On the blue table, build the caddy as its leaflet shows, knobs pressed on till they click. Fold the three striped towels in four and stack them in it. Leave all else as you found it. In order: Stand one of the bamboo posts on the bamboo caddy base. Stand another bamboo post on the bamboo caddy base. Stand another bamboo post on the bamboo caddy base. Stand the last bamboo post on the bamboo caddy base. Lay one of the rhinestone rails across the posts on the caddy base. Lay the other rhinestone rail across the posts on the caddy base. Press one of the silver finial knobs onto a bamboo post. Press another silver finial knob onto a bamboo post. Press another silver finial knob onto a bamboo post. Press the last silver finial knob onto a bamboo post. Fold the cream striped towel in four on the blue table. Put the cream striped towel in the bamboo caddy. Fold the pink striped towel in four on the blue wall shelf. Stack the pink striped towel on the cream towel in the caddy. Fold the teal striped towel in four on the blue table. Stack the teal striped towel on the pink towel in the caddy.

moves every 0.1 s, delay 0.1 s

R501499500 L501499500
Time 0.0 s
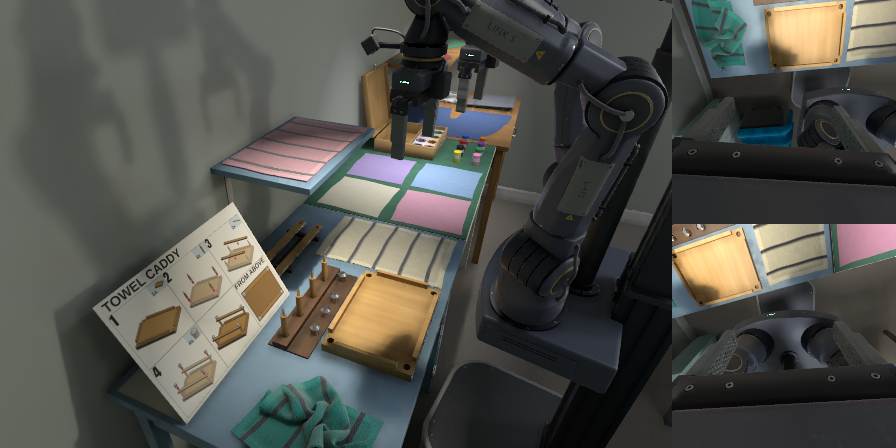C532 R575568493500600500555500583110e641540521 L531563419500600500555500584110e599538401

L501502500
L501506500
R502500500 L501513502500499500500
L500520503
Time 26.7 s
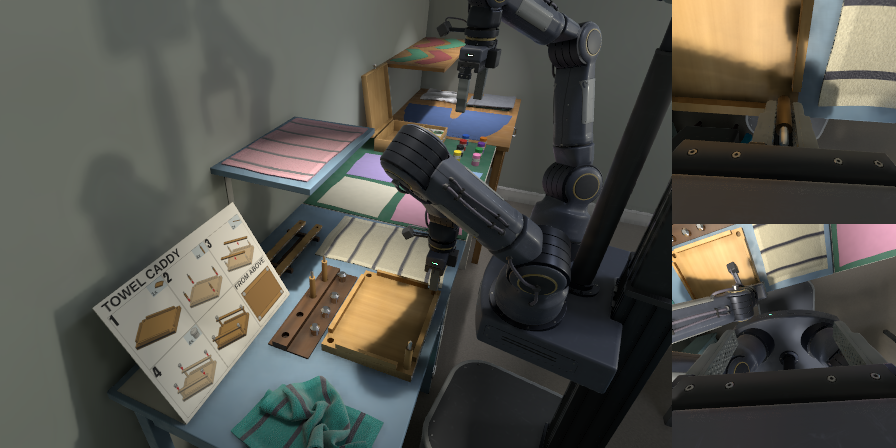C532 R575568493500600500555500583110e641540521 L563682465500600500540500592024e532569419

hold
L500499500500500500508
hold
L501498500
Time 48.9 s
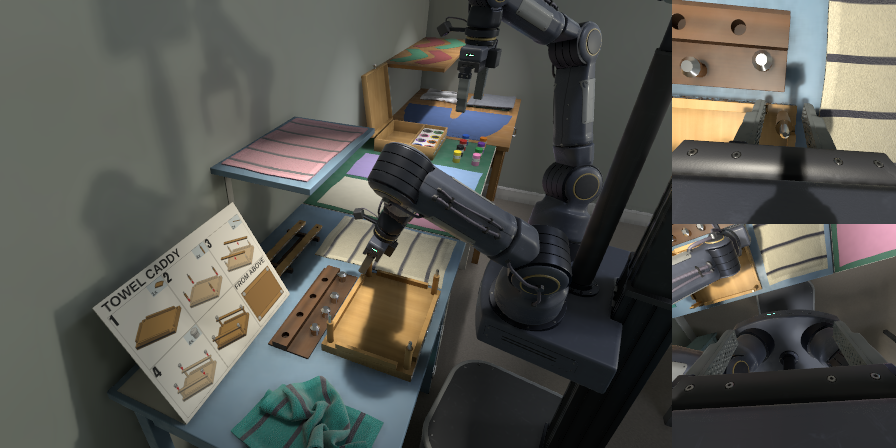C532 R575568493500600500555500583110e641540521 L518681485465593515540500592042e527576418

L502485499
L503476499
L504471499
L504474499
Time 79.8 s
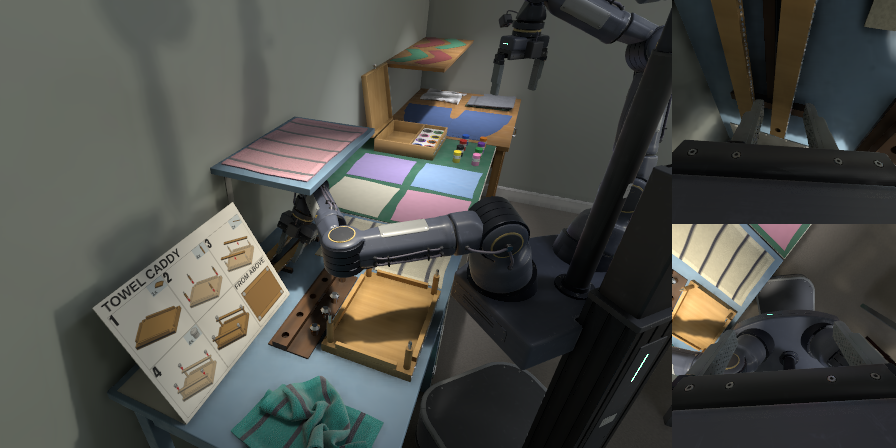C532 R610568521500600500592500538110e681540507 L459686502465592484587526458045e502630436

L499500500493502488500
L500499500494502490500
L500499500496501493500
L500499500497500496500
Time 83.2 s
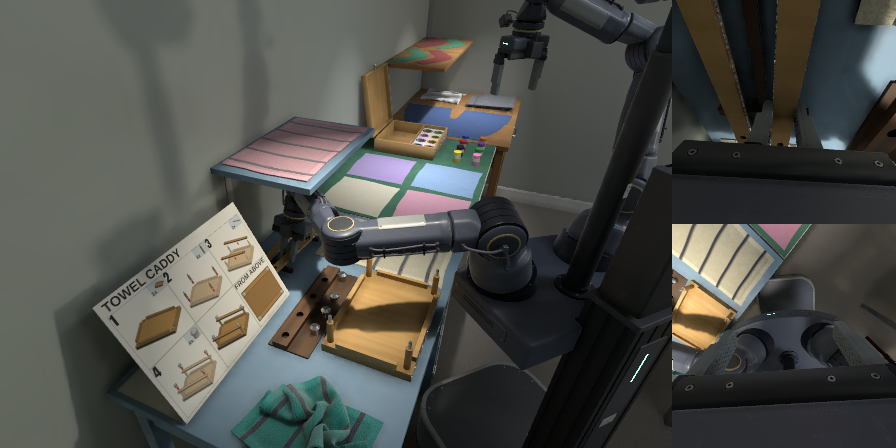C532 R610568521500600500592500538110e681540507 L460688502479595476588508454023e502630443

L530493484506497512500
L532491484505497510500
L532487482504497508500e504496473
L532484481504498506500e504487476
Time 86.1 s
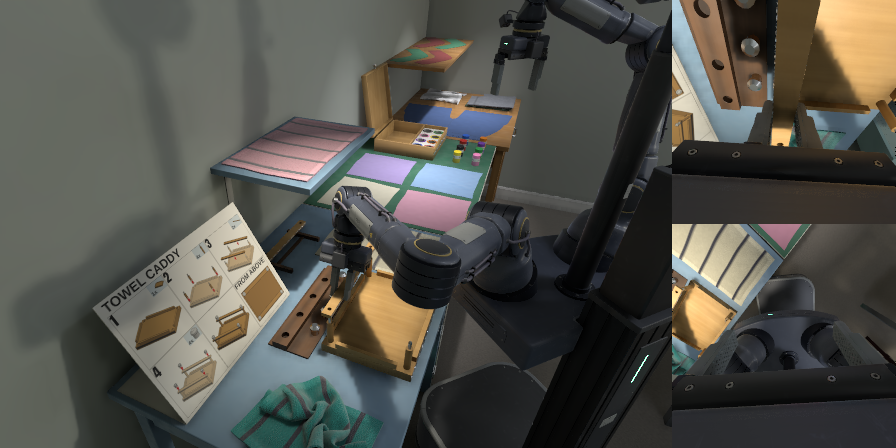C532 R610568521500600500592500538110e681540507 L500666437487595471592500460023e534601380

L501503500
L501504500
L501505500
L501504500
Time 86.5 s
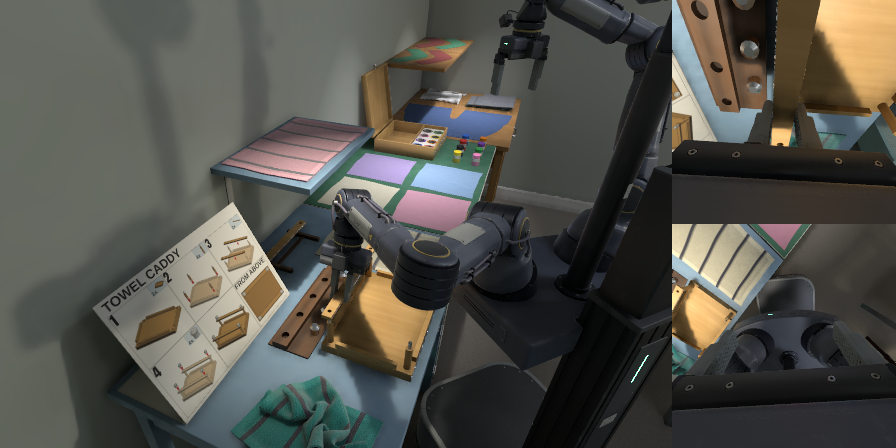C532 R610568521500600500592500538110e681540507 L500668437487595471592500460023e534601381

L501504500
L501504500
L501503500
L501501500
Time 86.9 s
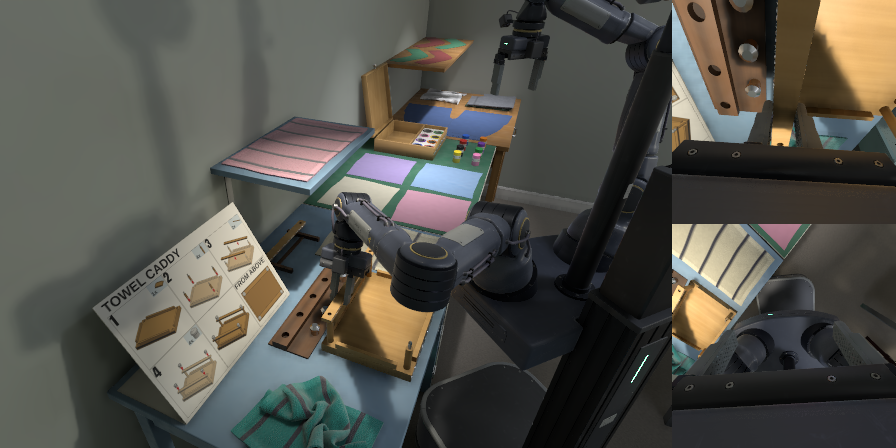C532 R610568521500600500592500538110e681540507 L500670437487595471592500460023e533602381

L501500500
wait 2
L501500500
L501501500
L501503500
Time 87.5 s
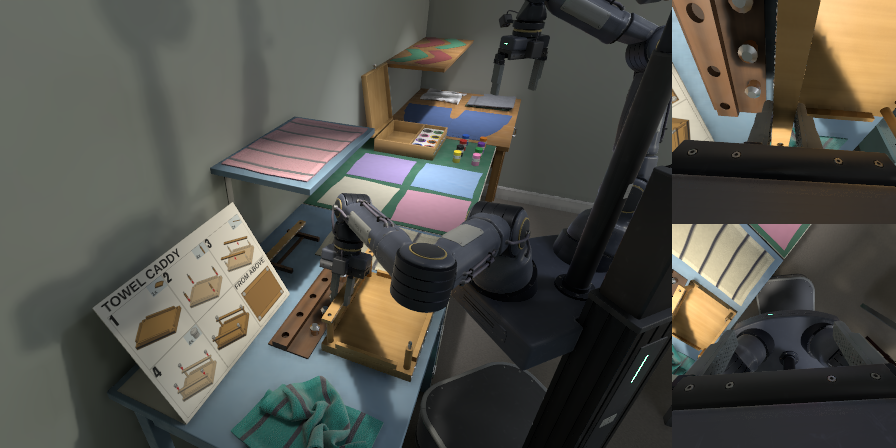C532 R610568521500600500592500538110e681540507 L500670437487595471592500460023e533603381

L501504500
L501505500
L501505499
L501504499
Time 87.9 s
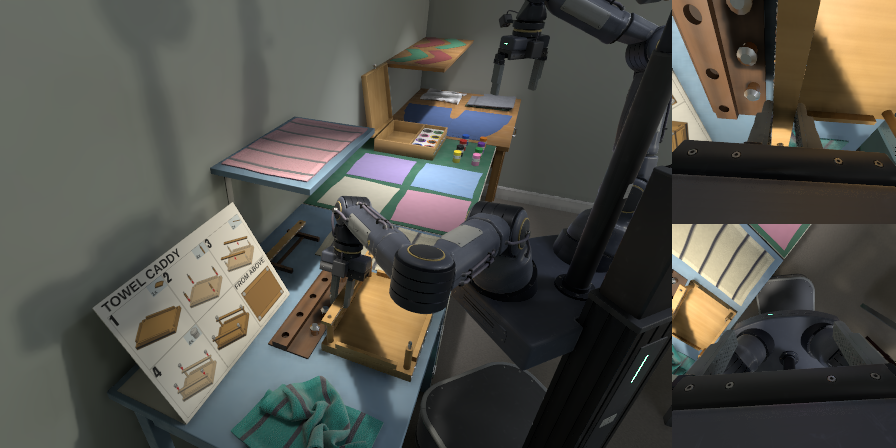C532 R610568521500600500592500538110e681540507 L500672437487595471592500460023e533604381

L501502500e499506499
hold
hold
hold
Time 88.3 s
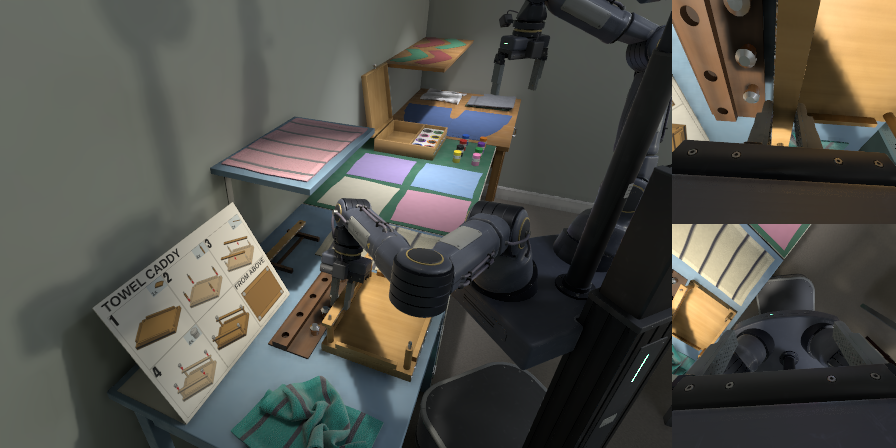C532 R610568521500600500592500538110e681540507 L500673437487595471592500460023e532605380

L501500500
L501499500500500500510
L501499500500500500503
L501498500500500500517
hold
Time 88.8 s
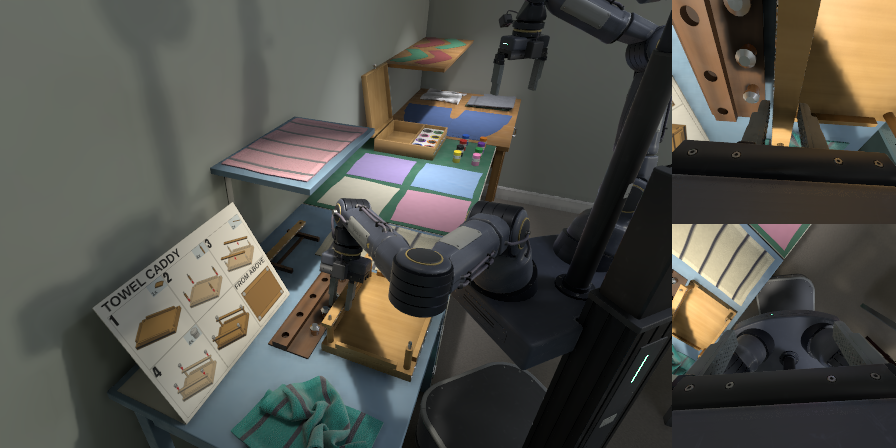C532 R610568521500600500592500538110e681540507 L500673437487595471592500460033e532605380

hold
hold
hold
hold
L501499500500500500506
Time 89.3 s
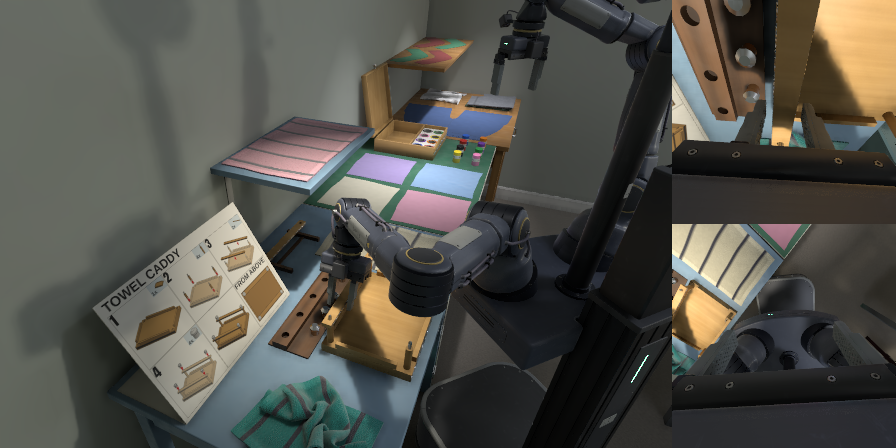C532 R610568521500600500592500538110e681540507 L500673437487595471592500460040e532605380

hold
L501498499
L501492499
L501485500
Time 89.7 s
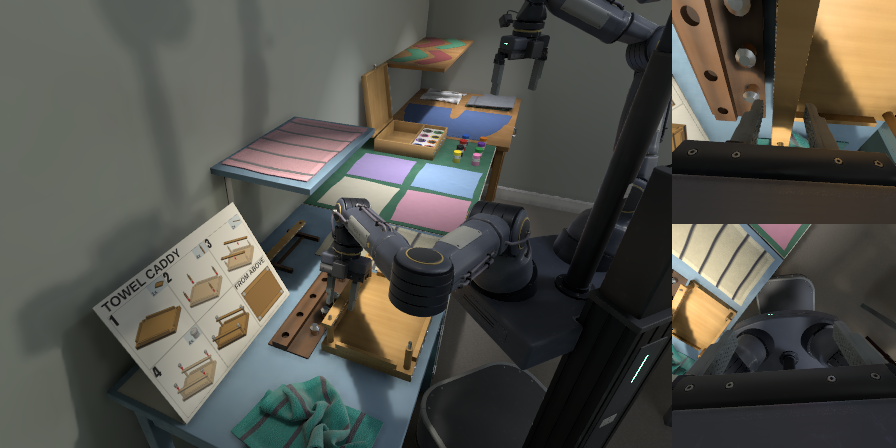C532 R610568521500600500592500538110e681540507 L500673437488595471592500460046e532605380

L501481500
L501482500
L501489499
hold
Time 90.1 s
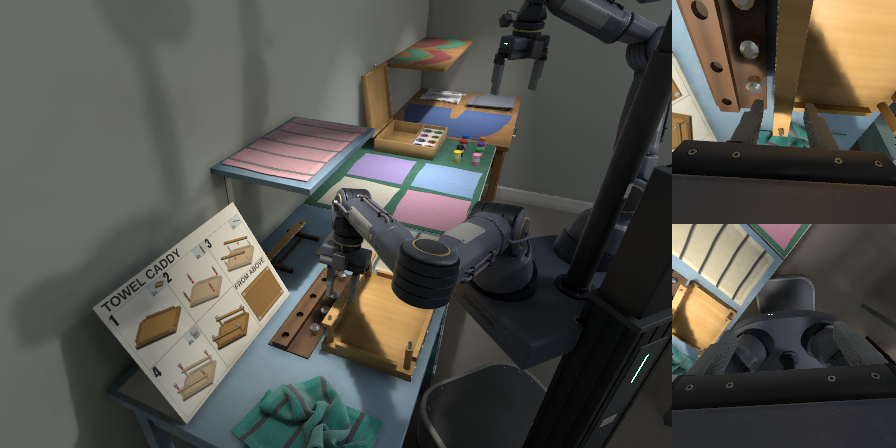C532 R610568521500600500592500538110e681540507 L500666437487595471592500460046e534600381

L501499500
hold
L502498502
L502495509501500501500e495502504
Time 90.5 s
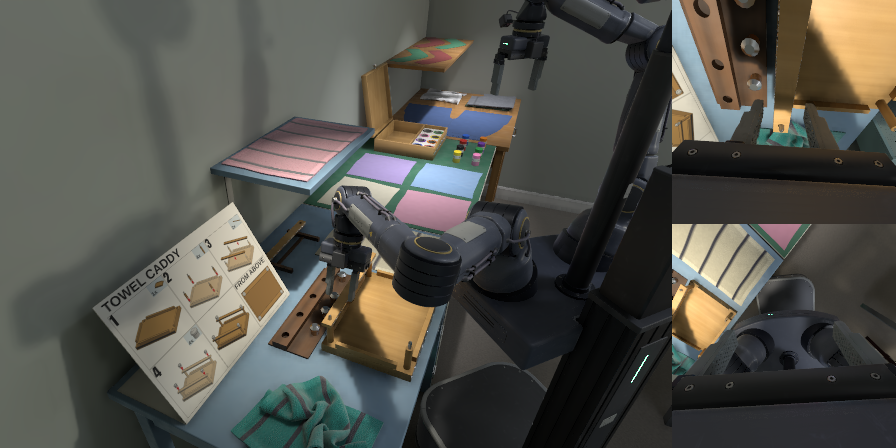C532 R610568521500600500592500538110e681540507 L500665437488595471592500460046e534600381

L502492518501500502500e489500510
L502492527501501503500e483498516
L502495532501501504500e479498521
L502499539502502504500e475500527
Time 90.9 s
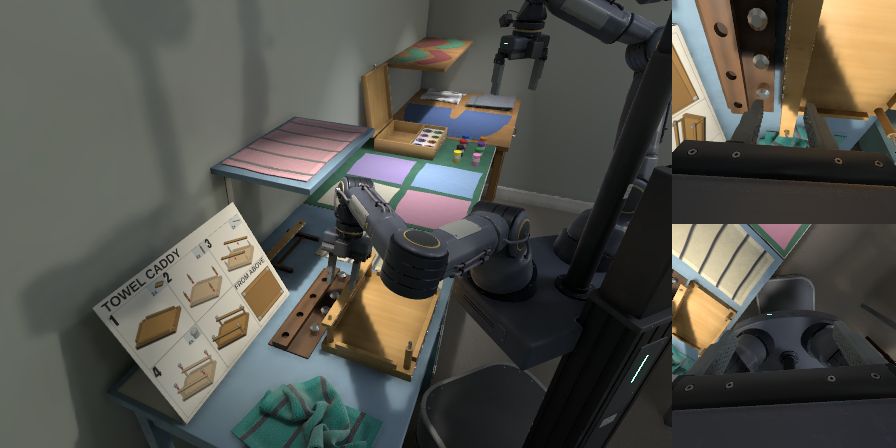C532 R610568521500600500592500538110e681540507 L500663445484595473591503459046e530599385

L502501544503502505500e473502532
L501503546503502506500e472504536
L500505546503502506500e473506540
L498506543503503506500e477507537
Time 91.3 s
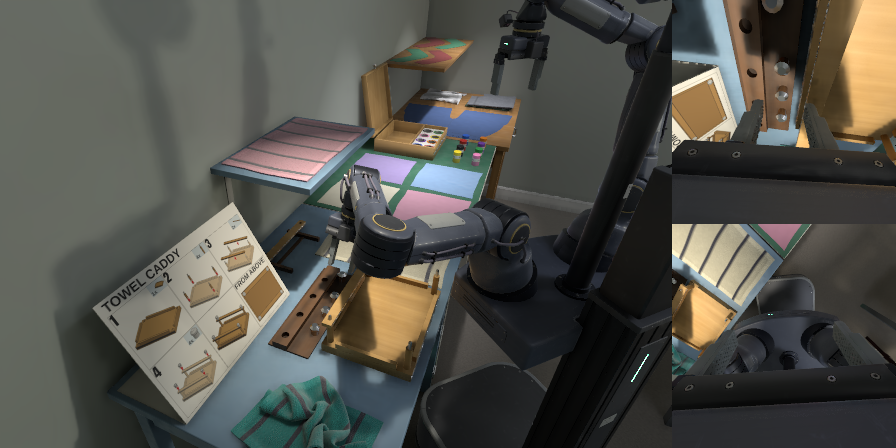C532 R610568521500600500592500538110e681540507 L500664464476594477589512457046e518600398

L495507538503503506500e482508533
L490511532503502506500e486509527
L486515526503502505500e489513521
L481520523503502505500e490517518
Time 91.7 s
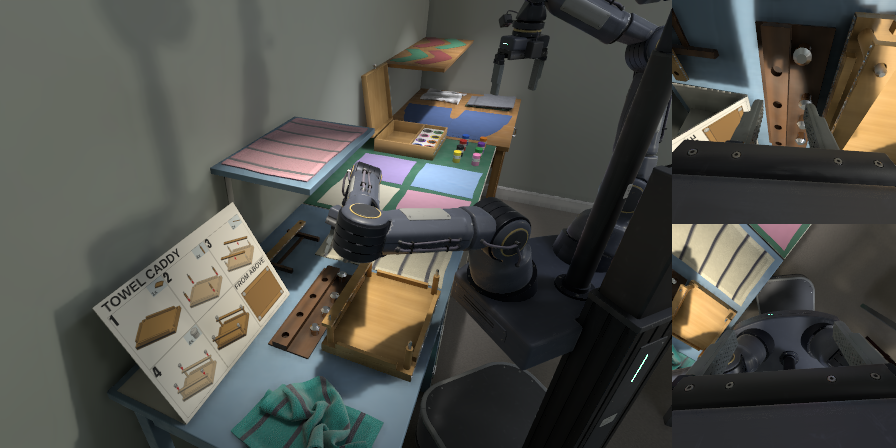C532 R610568521500600500592500538110e681540507 L496669480467593481587521455046e510603413

L479525521503502506500e491520517
L482523517502502505500e493519513
L488516511502501503500e496514509
L494508506e498507504
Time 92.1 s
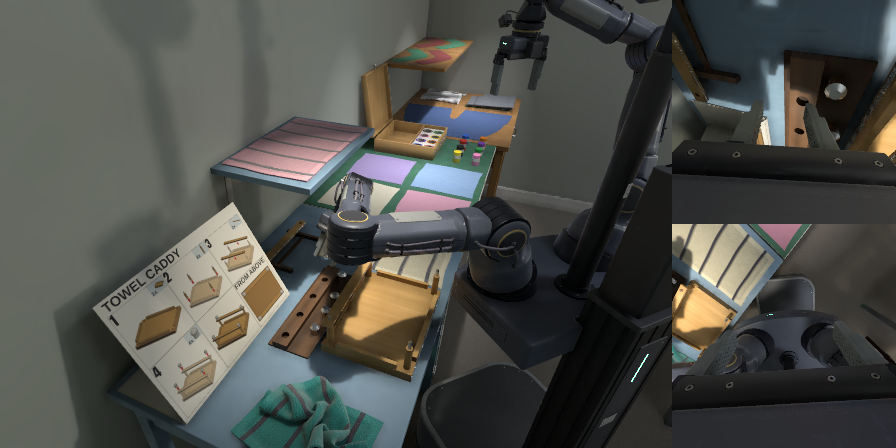C532 R610568521500600500592500538110e681540507 L488678488461591485584528453046e506611420

Le500500502
hold
hold
hold
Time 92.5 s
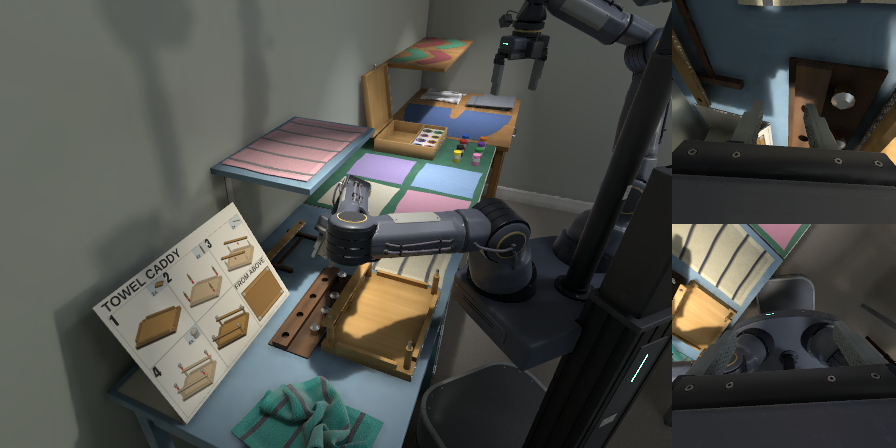C532 R610568521500600500592500538110e681541507 L487680489460591485583529453046e505612421

hold
Le499512498
Le499526496
Re499501500 Le500538496
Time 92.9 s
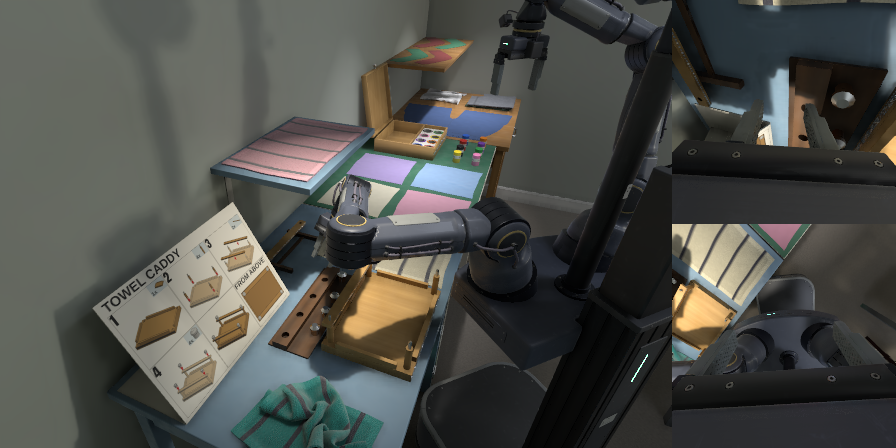C532 R610568521500600500592500538110e681541507 L487679489460591486584529453046e505614421

Le501541498
Le503543501
Le505543503
L501500499e506540505
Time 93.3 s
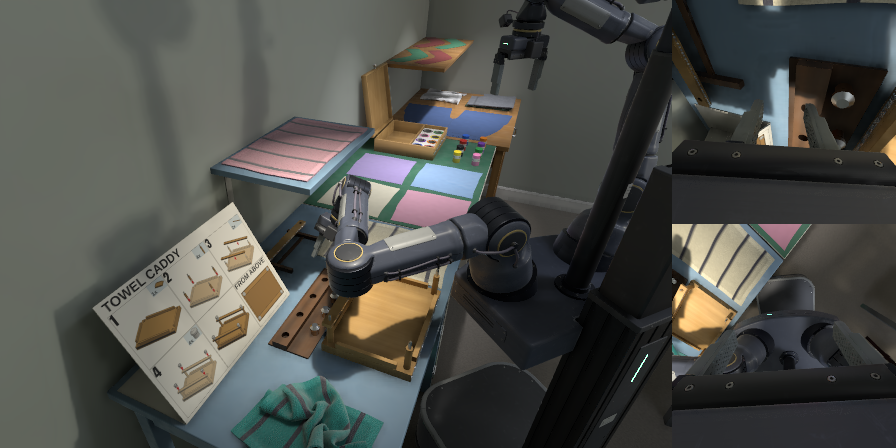C532 R610568521500600500592500538110e681540507 L487679489460591486584529453046e506631420

Le506534506
Le504522505
hold
hold
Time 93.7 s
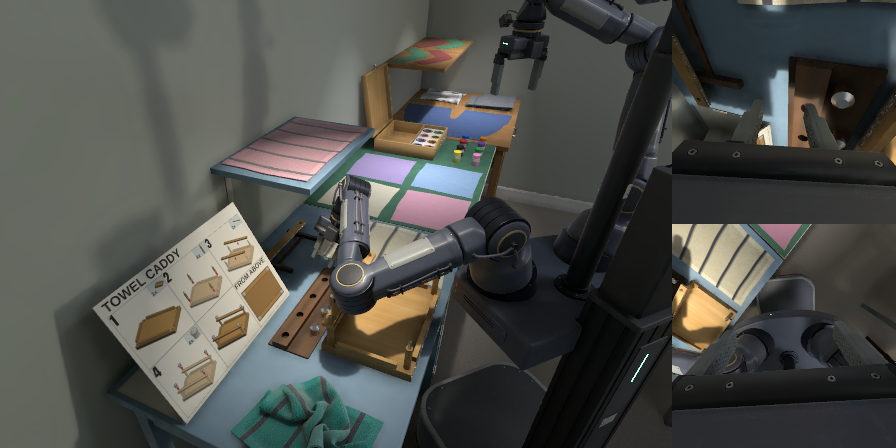C532 R610568521500600500592500538110e681540507 L487680489460591486584529453046e508644421

L500499500
L495503503499500500500e498494502
L488507506499500499500e495485504
L481510510499499497500e492477509
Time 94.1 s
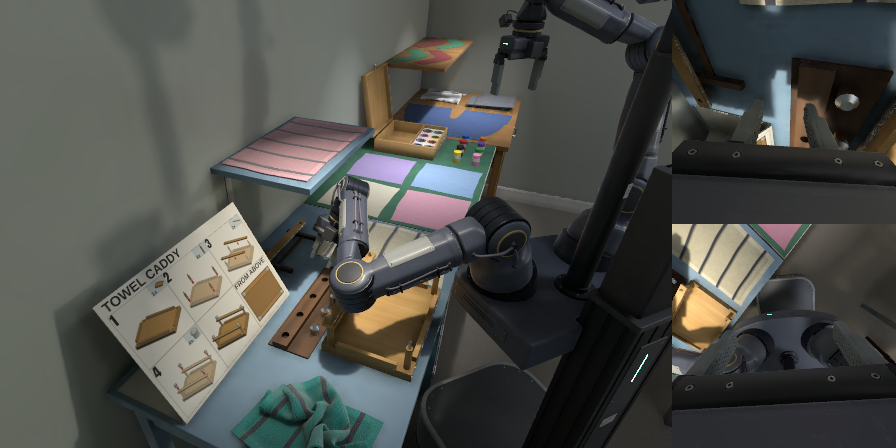C532 R610568521500600500592500538110e681540507 L485681490461591485584529453046e508644422

L475511513499499496500e491473514
L472508514499499496500e492476518
L471504513499498496500e494487521
L469502514498498496500e495494526
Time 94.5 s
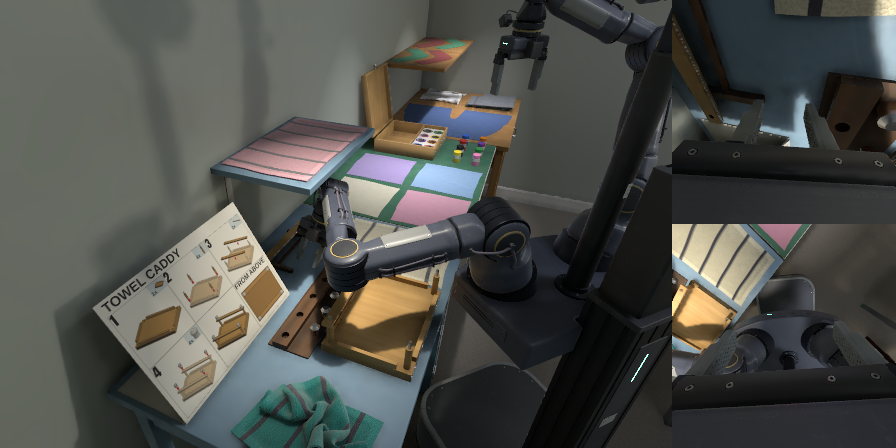C532 R610568521500600500592500538110e681540507 L474685495466592482586522454046e504634427

L468500515498499496500e496497530
L468499515498499496500e498499530
L470499514498498496500
L476500512499499497500
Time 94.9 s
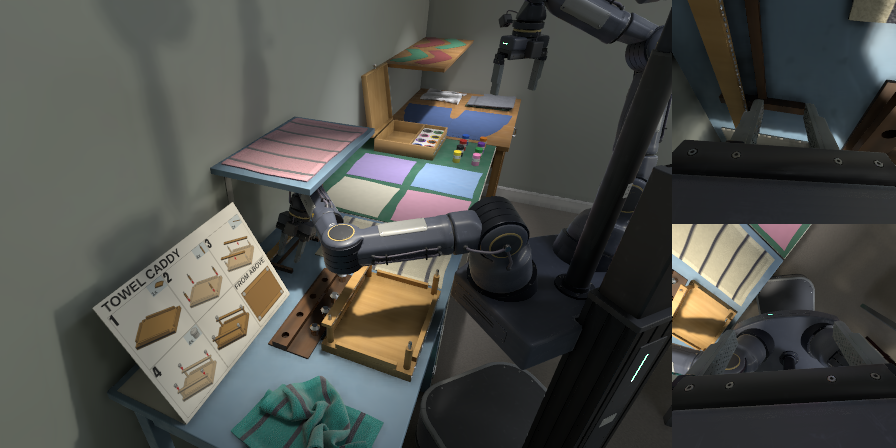C532 R610568521500600500592500538110e681540507 L459686501473594478589515456046e502632439

L484499508499500498500
L492499503
L498498501500500500500
hold
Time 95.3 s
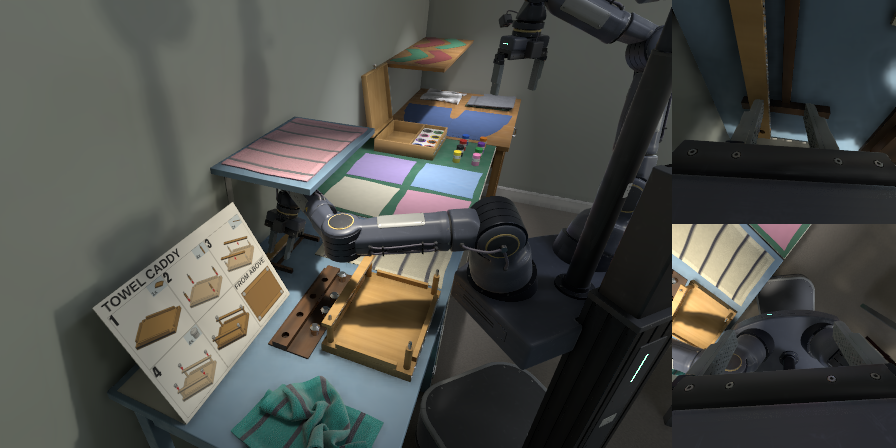C532 R610568521500600500592500538110e681540507 L453686504477594477589511456046e502631448

hold
hold
Le502513501
Le503521503
Le504522504
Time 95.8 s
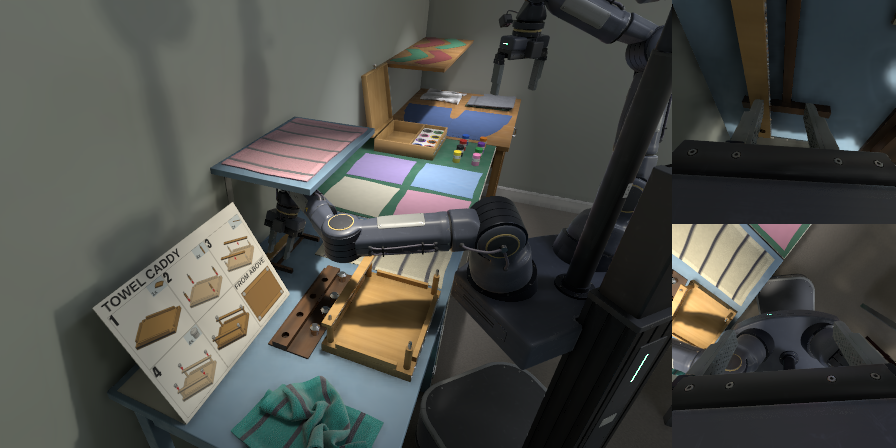C532 R610568521500600500592500538110e681540507 L453686505476594477589512456046e503632449

Le505522506
Le506522507
hold
hold
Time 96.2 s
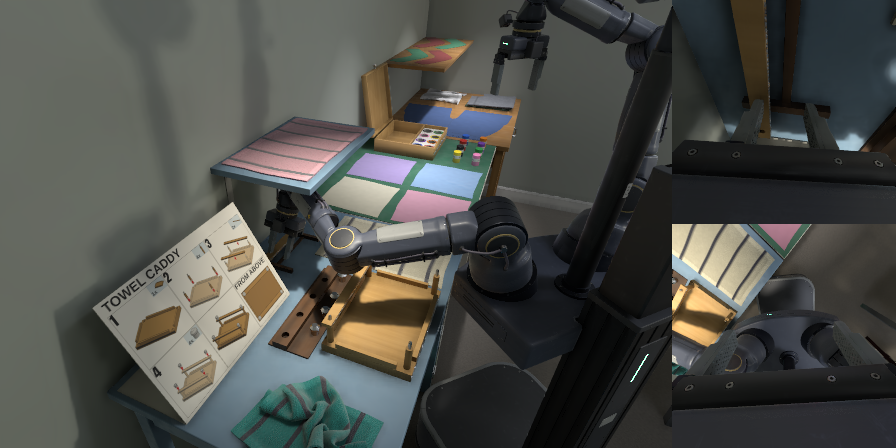C532 R610568521500600500592500538110e681540507 L453686504477594477589511456046e505642450

hold
L499499501500499499500
L496499502499499498500
L493499503498499497500e498486514
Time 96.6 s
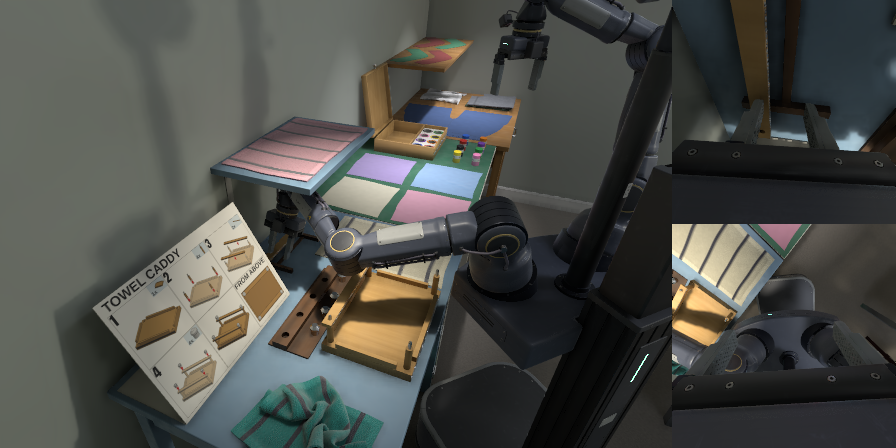C532 R610568521500600500592500538110e681540507 L453686505477595477590511457046e505642451

L491499504498499496500
L489498505498498496500
L489499505498498496500
L492499504499499497500
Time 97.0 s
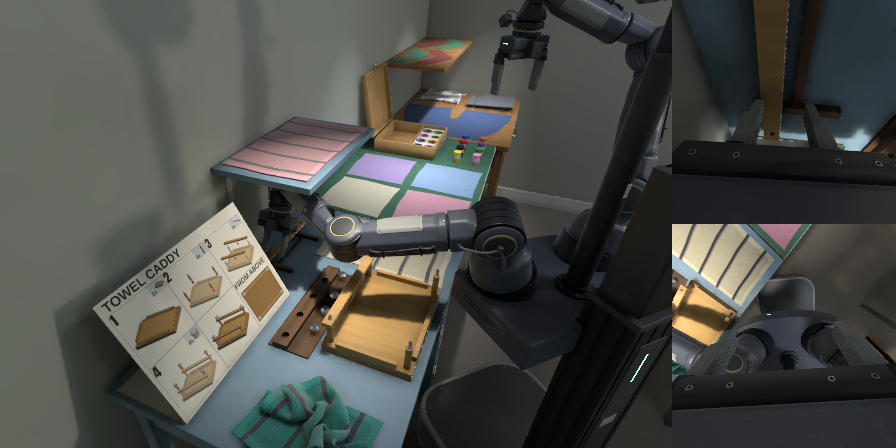C532 R610568521500600500592500538110e681540507 L448686506483595473591504459046e505637459

L495499503499499498500
L498498501
L500498500500500500500
hold
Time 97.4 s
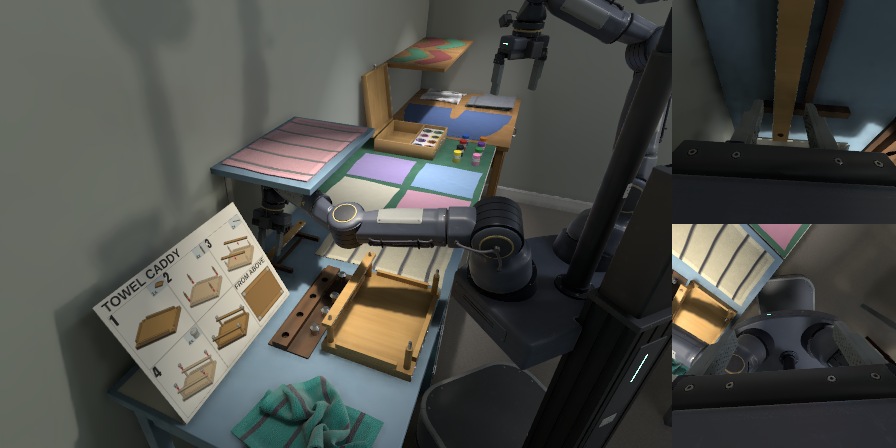C532 R610568521500600500592500538110e681540507 L446686508487595471592500460046e506634467

hold
L501501499
L501504499
L501508500
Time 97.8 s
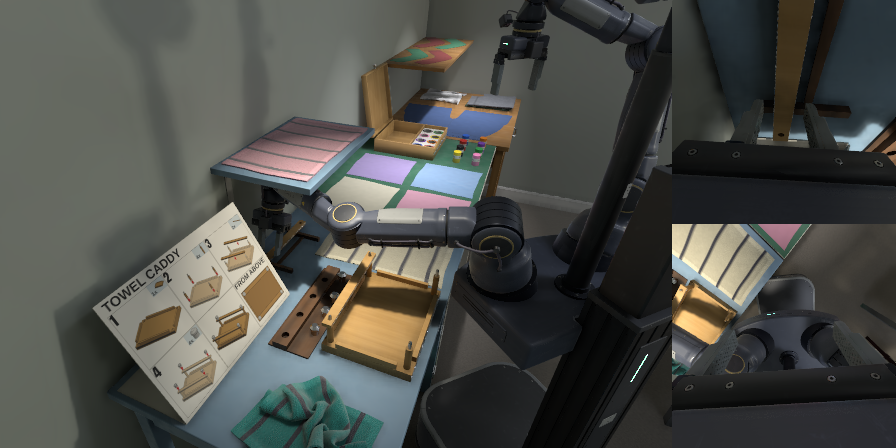C532 R610568521500600500592500538110e681540507 L445686508487595472592500460046e506634467

L501509500
L502508500
L502506499
hold
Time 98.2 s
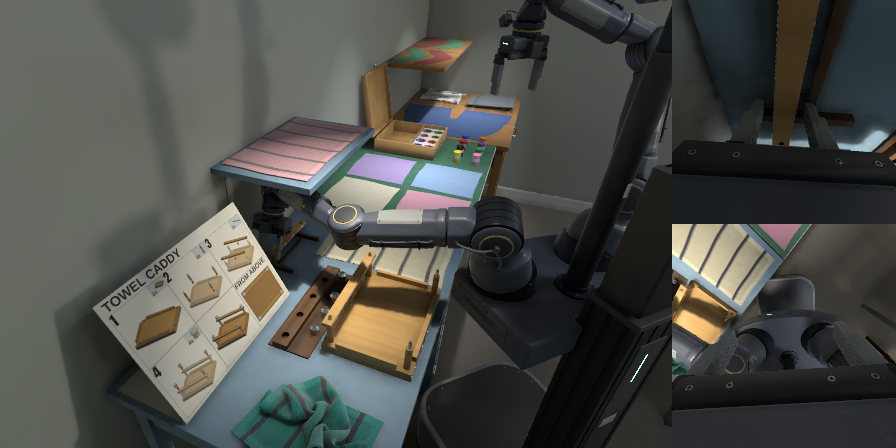C532 R610568521500600500592500538110e681540507 L445690508487595472592500460046e506636467

L501500499
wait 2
L501498500500500500460
L501498500500500500460
L501499500500500500460
